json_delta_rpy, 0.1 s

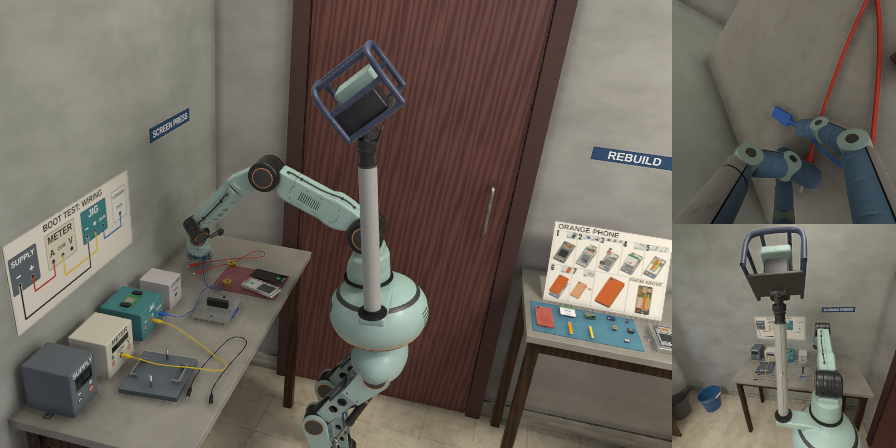R 625 -141 837, 23 -61 -76, -27 71 -65, 29, tips 0 25 111, 19 10 147, -19 11 147. Base. Camera -265 1780 2006, 17 -88 -43, -97 -23 8

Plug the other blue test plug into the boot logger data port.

{"arm": {"position": {"x": 1.0, "y": -4.1, "z": -4.4}, "rotation": {"roll": -0.1, "pitch": 0.0, "yaw": 2.3}}}
